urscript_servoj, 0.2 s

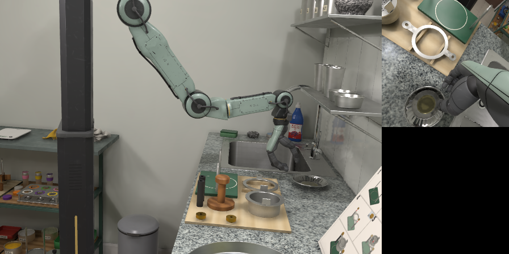R joints 3 31 70 -1 -97 -161, 707 -75 991, 60 -26 -75, -70 29 -66, 34, tips 19 29 149, 27 83 150, 5 83 150, -16 84 145. Torso joints 833. Base. Camera -47 -1482 1466, 23 95 -22, 97 -22 5
servoj([0.0590, 0.5373, 1.2215, -0.0250, -1.6933, -2.8061])
rq_move(179)
set_thumb([0.019, 0.029, 0.149])
set_index([0.027, 0.083, 0.150])
set_middle([0.005, 0.083, 0.150])
set_ring([-0.016, 0.084, 0.145])
set_torso([0.833])
set_base([0.000, 0.000, 0.0000])

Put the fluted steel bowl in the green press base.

servoj([0.0747, 0.5845, 1.0799, -0.0093, -1.6401, -2.8187])
set_thumb([0.020, 0.029, 0.149])
set_ring([-0.016, 0.083, 0.145])
set_base([0.000, 0.000, 0.0006])
